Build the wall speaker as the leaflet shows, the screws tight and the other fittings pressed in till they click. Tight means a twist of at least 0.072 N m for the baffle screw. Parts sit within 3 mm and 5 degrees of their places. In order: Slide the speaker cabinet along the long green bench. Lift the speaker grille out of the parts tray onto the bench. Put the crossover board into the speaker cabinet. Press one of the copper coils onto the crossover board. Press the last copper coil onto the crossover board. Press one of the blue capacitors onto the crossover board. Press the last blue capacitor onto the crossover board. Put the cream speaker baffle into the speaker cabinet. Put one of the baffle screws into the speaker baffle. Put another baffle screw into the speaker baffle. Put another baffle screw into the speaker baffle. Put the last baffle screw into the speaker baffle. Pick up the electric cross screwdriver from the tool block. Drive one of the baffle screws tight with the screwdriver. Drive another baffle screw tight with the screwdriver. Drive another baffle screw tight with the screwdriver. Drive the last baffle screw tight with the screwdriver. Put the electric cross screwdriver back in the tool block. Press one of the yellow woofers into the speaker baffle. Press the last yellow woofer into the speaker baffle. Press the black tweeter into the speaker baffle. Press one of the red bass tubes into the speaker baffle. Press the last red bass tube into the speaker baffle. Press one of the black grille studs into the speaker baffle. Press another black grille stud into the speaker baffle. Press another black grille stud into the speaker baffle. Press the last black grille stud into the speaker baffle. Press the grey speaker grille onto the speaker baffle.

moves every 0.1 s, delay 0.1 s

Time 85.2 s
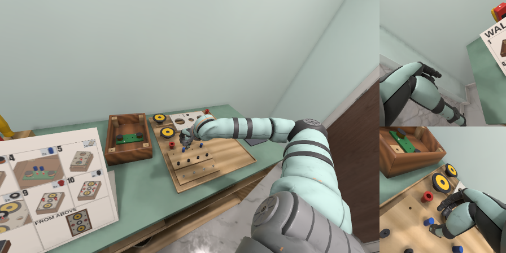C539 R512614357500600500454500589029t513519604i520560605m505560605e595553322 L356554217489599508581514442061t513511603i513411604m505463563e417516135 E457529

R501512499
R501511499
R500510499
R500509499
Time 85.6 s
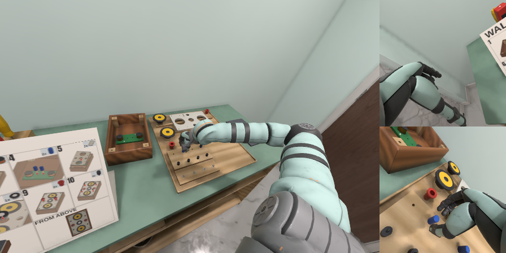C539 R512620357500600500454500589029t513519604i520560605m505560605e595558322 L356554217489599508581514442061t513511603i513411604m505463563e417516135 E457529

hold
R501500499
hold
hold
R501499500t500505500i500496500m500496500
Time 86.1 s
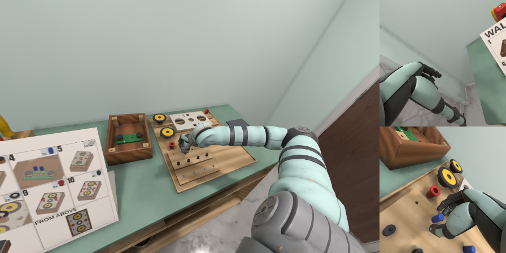C539 R512622357500600500454500589029t513519604i520560605m505560605e595561322 L356554217489599508581514442061t513511603i513411604m505463563e417516135 E457529

R501500500
Ri500496500m500496500
Rt500504500i500496500m500496500
Ri500496500m500496500
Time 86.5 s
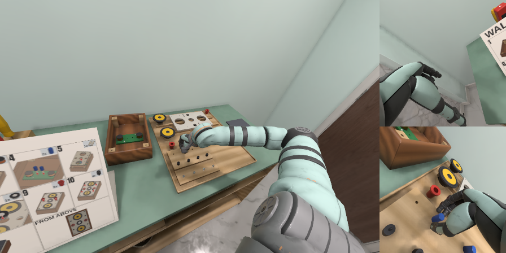C539 R512623357500600500454500589020t513523604i520556605m505555605e595561322 L356554217489599508581514442061t513511603i513411604m505463563e417516135 E457529

Rt500503500i500496500m500496500
Rt500503500i500496500m500496500
Rt500503500i500496500m500496500
Rt500504500i500495500m500496500
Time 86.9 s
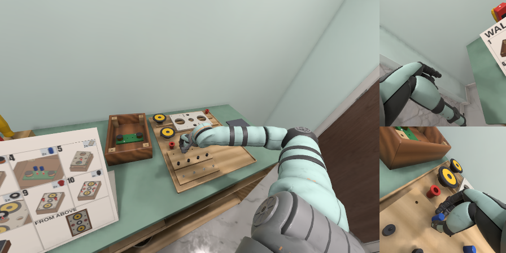C539 R512623357500600500454500589011t513527604i520551605m505550605e595561322 L356554217489599508581514442061t513511603i513411604m505463563e417516135 E457529

Rt499500500i500495500m500495500
Rt500501500i500499500m501500500
Rt500506498i500499499m500499499
Rt501511497i499497498m500498498
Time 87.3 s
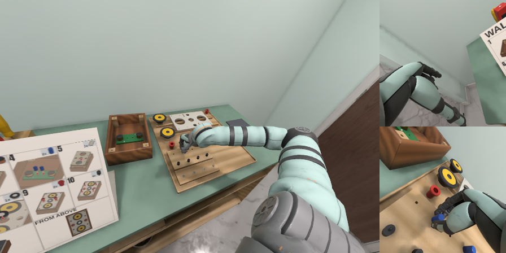C539 R512623357500600500454500589009t513526605i520548606m505548606e595561322 L356554217489599508581514442061t513511603i513411604m505463563e417516135 E457529

Rt501512496i499496498m500496497
Rt501510497i499495498m500495498
Ri499494498
hold
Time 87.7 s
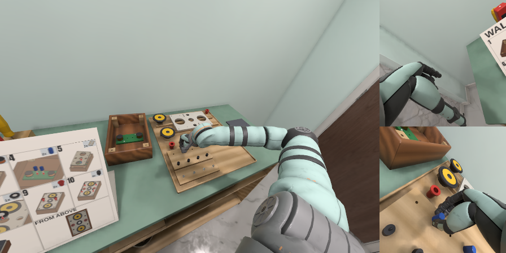C539 R512623357500600500454500589007t513529604i520549605m506549605e595561322 L356554217489599508581514442061t513511603i513411604m505463563e417516135 E457529

R501497499
R501494499
R501490499
R501486499
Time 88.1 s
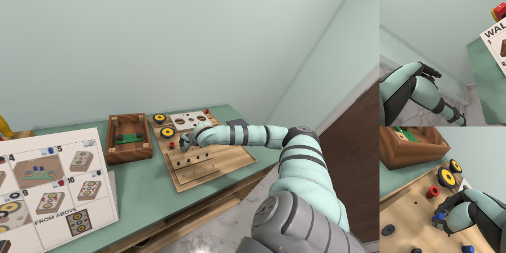C539 R512621357500600500454500589007t513529604i520548605m506548605e595560322 L356554217489599508581514442061t513511603i513411604m505463563e417516135 E457529

R500484500
R500489500
hold
R501498499
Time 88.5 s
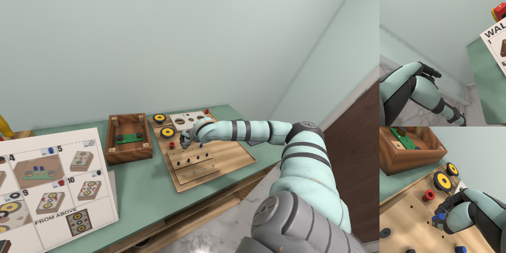C539 R512617357500600500454500589007t513529604i520548605m506548605e595556322 L356554217489599508581514442061t513511603i513411604m505463563e417516135 E457529

hold
R500497500
R495489501
R486480502
R473477505
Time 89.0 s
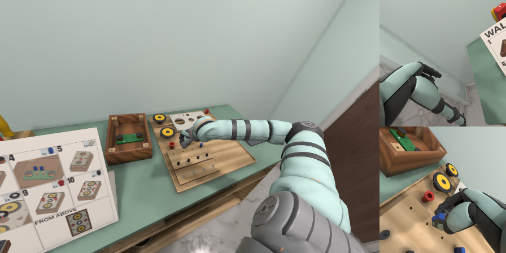C539 R511615357500600500454500589007t513529604i520548605m506548605e594555323 L356554217489599508581514442061t513511603i513411604m505463563e417516135 E457529

R460477507
R453480508
R450482508
R449485508
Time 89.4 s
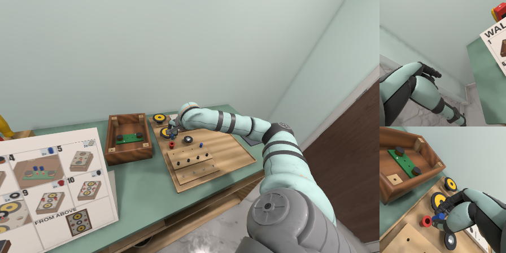C539 R494606360500600500454500589007t513529604i520548605m506548605e580565331 L356554217489599508581514442061t513511603i513411604m505463563e417516135 E457529

R449488508
R449492508
R449496509
R449503509t502509497i499496499m499494497
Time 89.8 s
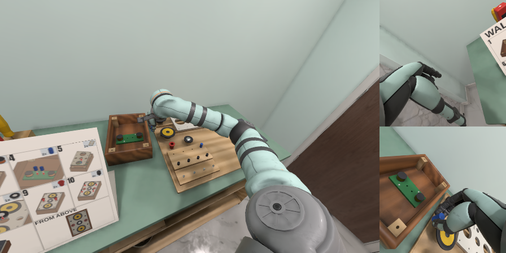C539 R471601364501600500454500589006t513529604i520548605m506548605e555572337 L356554216489599508581514442061t513511603i513411604m505463563e417516135 E457529

R451510509
R456520508
R462527507500500501500
R476528505
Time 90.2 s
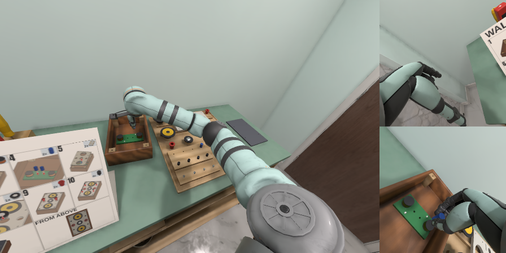C539 R449606368501600500454501589006t515529604i520548605m505548605e533575335 L356554216489599508581514442061t513511603i513411604m505463563e417516135 E457529

R489526503
R497516502
hold
Rt499509497
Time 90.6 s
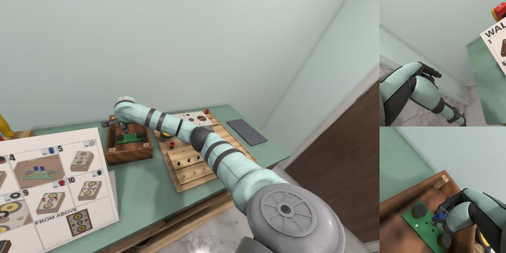C539 R441616369501600499454501589006t515529604i520548605m505548605e525579331 L356554216489599508581514442061t513511603i513411604m505463563e418516135 E457529

hold
R501500500
R502505499502500501500
R502510499503500501500
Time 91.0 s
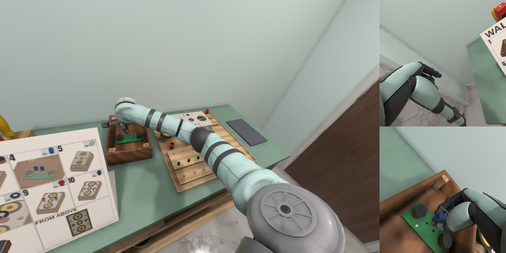C539 R441617369500600500454500589006t514529604i520548605m505548605e525579331 L356554216489599508581514442061t513511603i513411604m505463563e417516135 E457529

R502510500502500501500
R502508500
R501503499
hold
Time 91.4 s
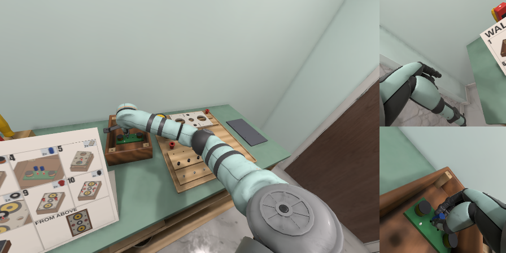C539 R442621369499600502454497589006t514529604i520548605m505548605e526582331 L356554216489599508581514442061t513511603i513411604m505463563e417516135 E457529

hold
R501500500
R501502500
R502502499
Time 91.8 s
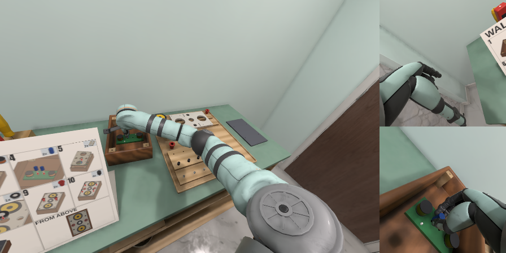C539 R441622369499600503454497589006t514529604i520548605m505548605e526582331 L356554216489599508581514442061t513511603i513411604m505463563e417516135 E457529

R502502499t498509497
R502503500
R502504500
R502504499
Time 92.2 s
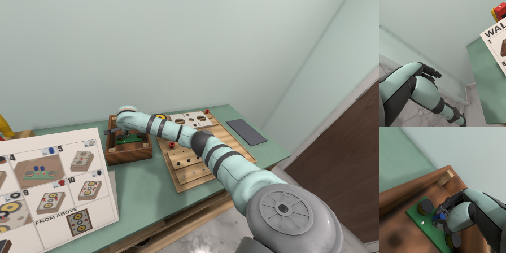C539 R441623370499600503454497589006t513530604i520548605m505548605e526583331 L356554216489599508581514442061t513511603i513411604m505463563e417516135 E457529

R502505499500501500500
hold
R501504500500500500500
hold
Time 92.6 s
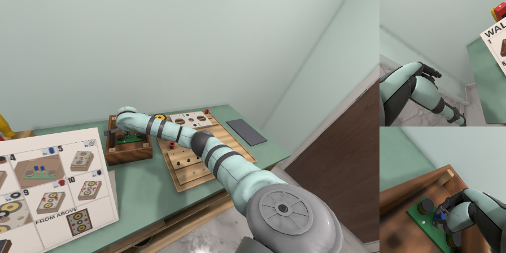C539 R441624370498600503455496589006t513530604i520548605m505548605e526583331 L356554217489599508581514442061t513511603i513411604m505463563e417516135 E457529

hold
R502506500t500510497i499495498
R501508499t500515495i498493497m500491496
hold
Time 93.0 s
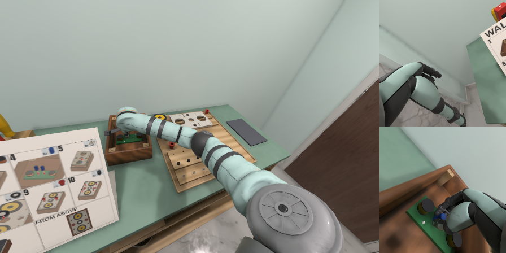C538 R441624370498600504455496589005t513530604i520547605m505548604e526583331 L356554217489599508581514442061t513511603i513411604m505463563e417516135 E457529

hold
Rt501515494
hold
hold
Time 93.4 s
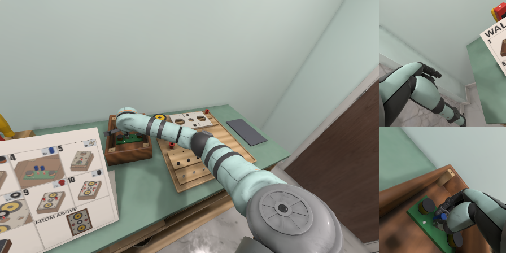C538 R441624370498600504455496589005t512530604i519547605m505548604e526583331 L356554217489599508581514442061t513511603i513411604m505463563e417516135 E457529

R501508499
R501509499
R501509499
Rt502515495m500491497
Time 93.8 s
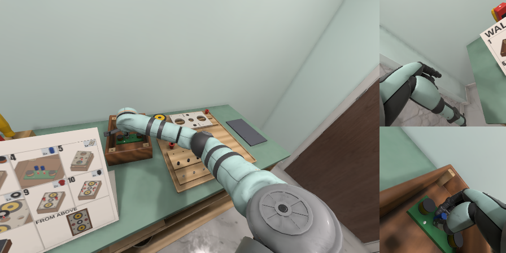C538 R441624370498600504455496589005t512531603i519547605m505549604e525584331 L356554217489599508581514442061t513511603i513411604m505463563e417516136 E457529

hold
hold
R502510499
R502511499
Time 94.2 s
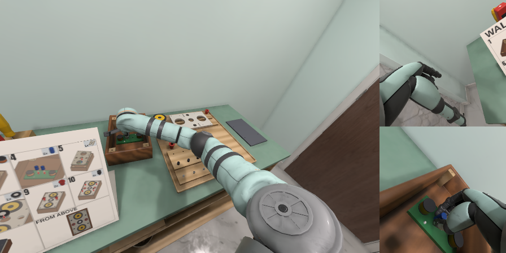C538 R441625370498600504455496589005t513531603i519547605m505549605e525584331 L356554217489599508581514442061t513511603i513411604m505463563e416516136 E457529

hold
hold
R502511499
hold
R502511499
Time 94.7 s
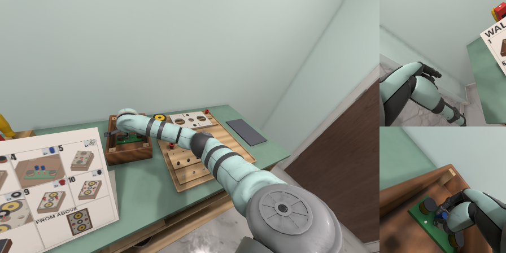C538 R441625370498600504455496589005t513531603i519547605m505549605e526584331 L356554217489599508581514442061t513511603i513411604m505463563e416516136 E457529

hold
hold
hold
R501503500t501508498i500496499m500495498
R501500500t499500500i500499500m500499500
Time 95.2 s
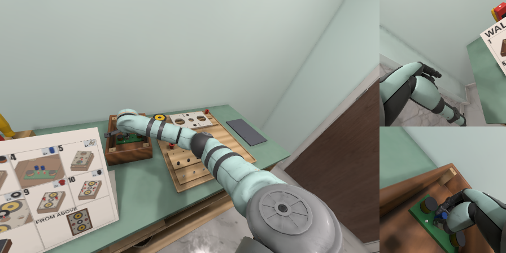C538 R441626370498600504455496589005t513531603i519548605m505549605e526584331 L356554217489599508581514442061t513511603i513411604m505463563e416516136 E457529

R502499499t500499500i500501500m500501500
Rt500499500i499502500m500502500
Rt500499500i499503500m500503500
Rt500498500i500503500m500503500
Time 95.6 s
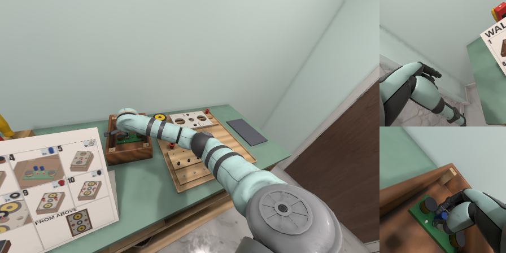C539 R442625369499600503455497589008t513529604i520549605m505551605e527584330 L356554216489599508581514442061t513511603i513411604m505463563e417516135 E457529

Rt500491500i500508500m500508500
R501499500t500489500i500509500m501508500
Rt500489500m501504500
Rt500492500i501502500
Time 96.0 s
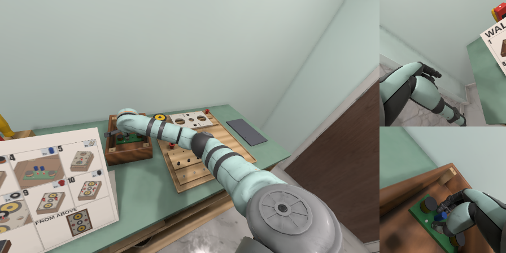C539 R442625369499600503455497589022t513523604i519557605m505558605e526584330 L356554216489599508581514442061t513511603i513411604m505463563e417516135 E457529

R501497499t500493500i501501500m500500499
R501487499t500495501m500501500
R504475500t500501501
R516467500500503500500t500505500
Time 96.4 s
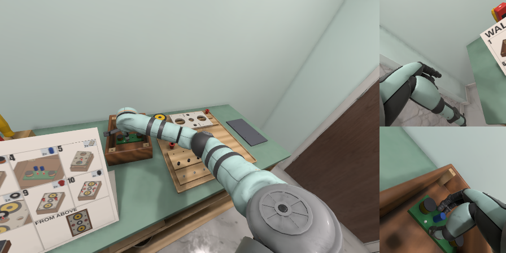C539 R441623369499600503455497589033t513514604i520560605m505559605e526583330 L356554216489599508581514442061t513511603i513411604m505463563e417516135 E457529

R530465499499507500500t500505500e521486510
R542470499499510500500
R549478499499512500500
R552485499499513499500
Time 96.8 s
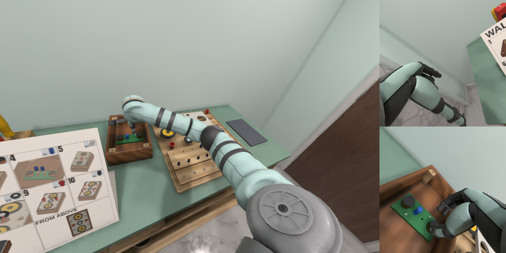C539 R453610369498600503463497593029t513518604i520560605m505560605e536578334 L356554216489599508581514442061t513511603i513411604m505463563e417516135 E457529

R553489499499513499500
R554493499499513500500
R555496499499513500500
R555498499499513499500
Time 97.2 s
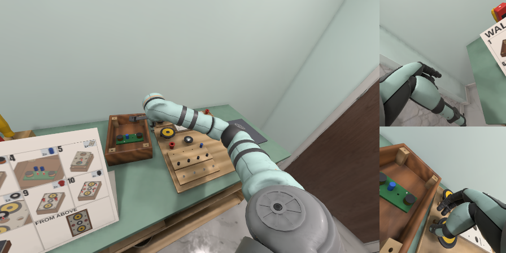C539 R476605369499600503482497598029t513519604i520560605m505560605e555575336 L356554216489599508581514442061t513511603i513411604m505463563e417516135 E457529

R555499498498513499500
R554501498498513499500
R554503499499514499500
R555505499499514499500
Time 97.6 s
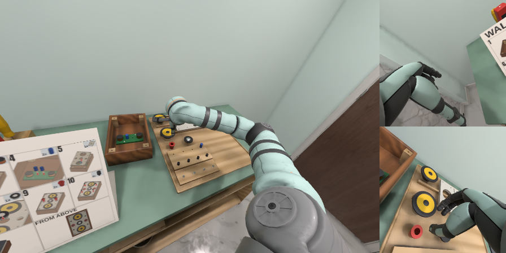C539 R499605368499600501501499600029t513519604i520560605m505560605e574567333 L356554217489599508581514442061t513511603i513411604m505463563e417516135 E457529

R554506499499513500500
R553508498499513500500
R549510498499512499500
R537514499499509499500
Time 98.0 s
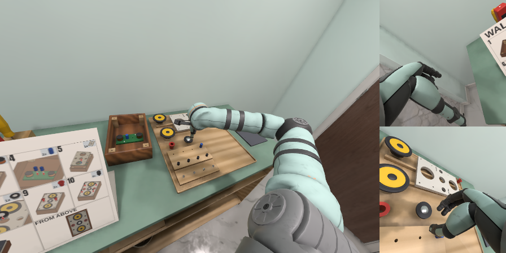C539 R526609368499600500523500597029t513519604i520560605m505560605e593550323 L356554217489599508581514442061t513511603i513411604m505463563e417516135 E457529

R523516499500506500500
R512510499
hold
hold
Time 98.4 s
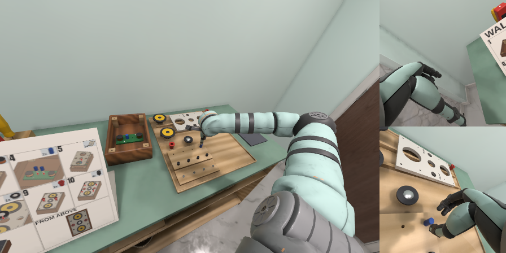C539 R534614368499600500530500595029t513519604i520560605m505560605e595546321 L356554217489599508581514442061t513511603i513411604m505463563e416516135 E457529

hold
hold
hold
R500499500e500512501
Re504523499
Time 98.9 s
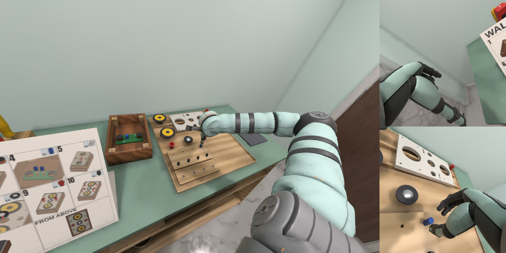C539 R534614368500600500530500595029t513519604i520560605m505560605e595546321 L356554217489599508581514442061t513511603i513411604m505463563e417516135 E457529

Re506528498
R501498499500500500500e506530497
R502499499e502527498
hold
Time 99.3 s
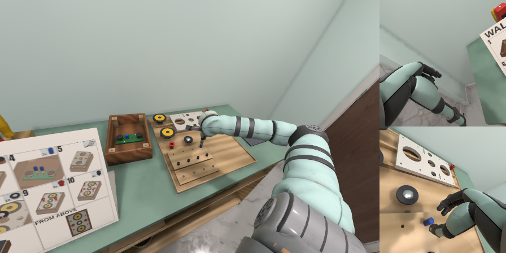C539 R534614368500600500530500595029t513519604i520560605m505560605e597556320 L356554217489599508581514442061t513511603i513411604m505463563e417516135 E457529

hold
hold
R500505500
R501511500
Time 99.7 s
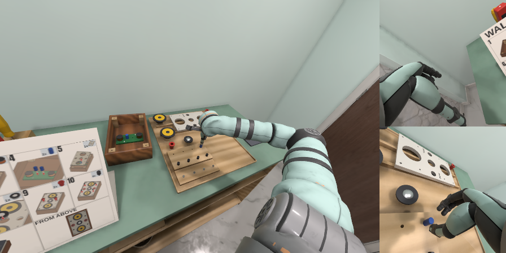C539 R534615368500600500530500595029t513519604i520560605m505560605e598560320 L356554217489599508581514442061t513511603i513411604m505463563e417516135 E457529

R501512499
R501511499
R500510499
R500509499
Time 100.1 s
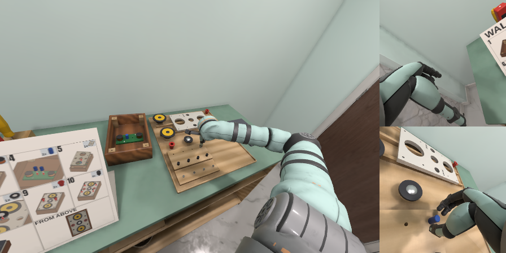C539 R534620368500600500530500595029t513519604i520560605m505560605e597564320 L356554217489599508581514442061t513511603i513411604m505463563e417516135 E457529

hold
R501501499
hold
hold
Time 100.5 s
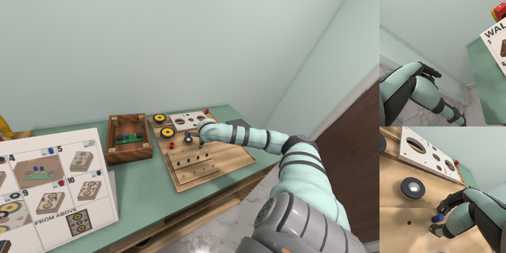C539 R534623368500600500530500595029t513519604i520560605m505560605e597566320 L356554217489599508581514442061t513511603i513411604m505463563e417516135 E457529

Rt500502500i500498500m500497500
R501498500t500504500i500496500m500495500
Rt500504500i500496500m500495500
Rt500504500i500496500m500494500
Rt500504500i500496500m500494500
Rt500504500i500496500m500494500
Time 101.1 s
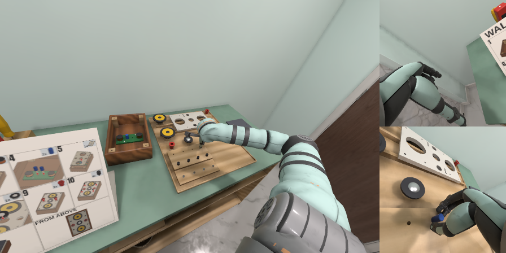C539 R534623368500600500530500595020t513523604i520556605m505554606e597566320 L356554217489599508581514442061t513511603i513411604m505463563e417516135 E457529

Rt500504500i500496500m500494500
Rt500504500i500495500m500494500
Rt500504500i500495500m500494499
Rt499499500i500495500m500500499
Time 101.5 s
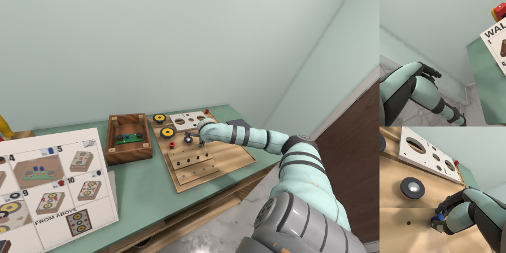C539 R534623368500600500530500595010t513526605i520551605m506547606e597566320 L356554217489599508581514442061t513511603i513411604m505463563e417516135 E457529

Ri500495500
Rt500504499i499499500m500497499
Rt501510498i499499499m499494499
Rt501512497i499498498m499494498
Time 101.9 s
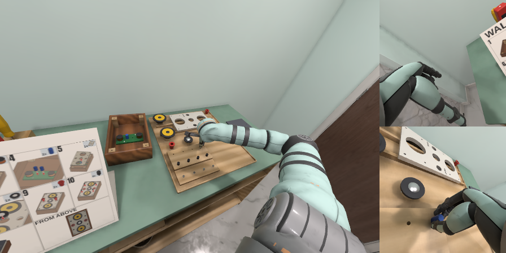C539 R534623368500600500530500595009t513525605i521547606m506547606e597566320 L356554217489599508581514442061t513511603i513411604m505463563e417516135 E457529

Rt501510497
Rm500494497
Rt500508498i499496499
hold
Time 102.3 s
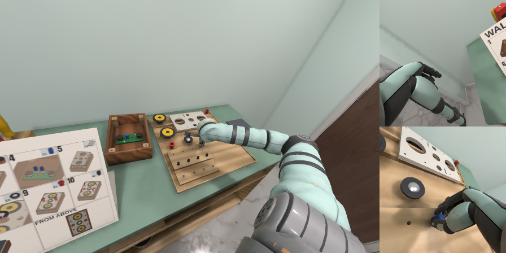C539 R534623368500600500530500595007t514528605i520548605m505546606e597566320 L356554217489599508581514442061t513511603i513411604m505463563e417516135 E457529

hold
R501494499
R501489499
R500485499
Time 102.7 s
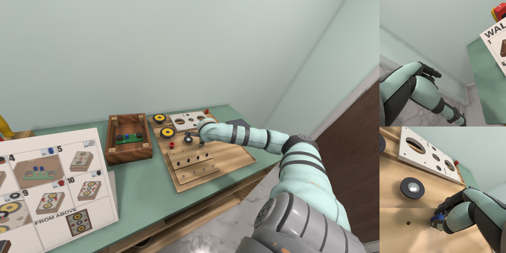C539 R534622368500600500530500595007t514527605i520547605m506546606e597566320 L356554217489599508581514442061t513511603i513411604m505463563e417516135 E457529

R500484500
R501489500
R501495499
hold
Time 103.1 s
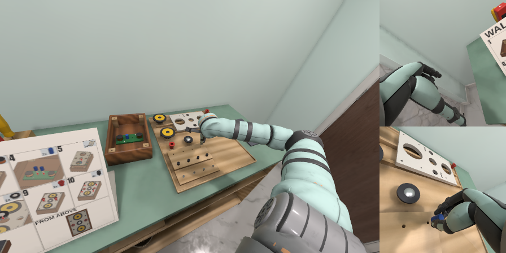C539 R534617368500600500530500595007t514527605i520547605m506546606e597561320 L356554217489599508581514442061t513511603i513411604m505463563e417516135 E457529

hold
R495490500501499500500
R487481500501497500500
R474479500500493500500t499509497i499497499
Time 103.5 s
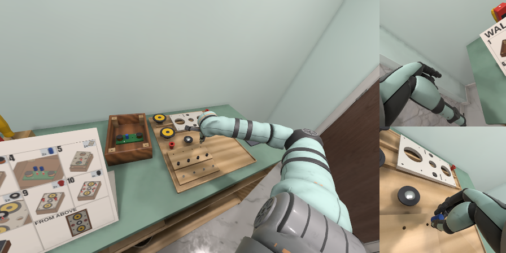C539 R532614368500600501529499596007t514527605i520547605m506546606e597561320 L356554217489599508581514442061t513511603i513411604m505463563e416516135 E457529

R463480501500490500500
R456482502500489500500
R454485502500488500500t499510497i499496498
R453487501500487500500t499512496m499494497
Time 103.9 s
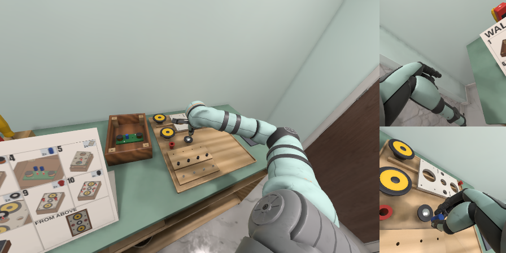C539 R515606369500600500514500599007t513527605i520548605m506546606e587566327 L356554217489599508581514442061t513511603i513411604m505463563e417516135 E457529

R453487501500487501500i499495498m499493497
R453489501500488501500
R452491501500488501500e457517509
R452493501500487501500
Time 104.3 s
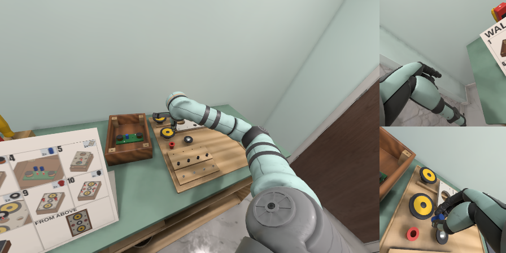C539 R494601370501600500495500600006t513528604i520547605m505546606e570573333 L356554217489599508581514442061t513511603i513411604m505463563e417516135 E457529

R452496502500487501500
R452500502501487501500
R453504502501487501500
R454509502500488501500
